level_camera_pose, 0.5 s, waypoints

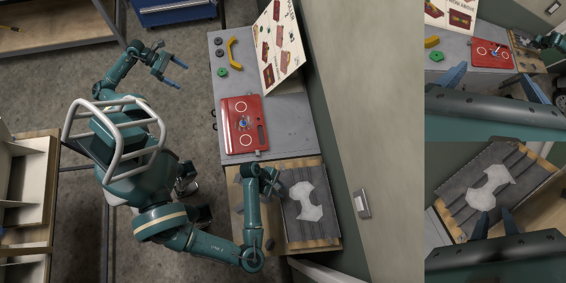R 155 1180 175, 61 74 -27, -41 1 -91, 28. L -240 1020 637, 79 52 -32, -20 -28 -94, 110. Base. Camera 1269, -10 94 32, 99 11 0
R539795294561574473459501409028 L440755409579552468480472406110 B500500500

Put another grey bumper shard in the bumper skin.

R527798295535574443415498447028
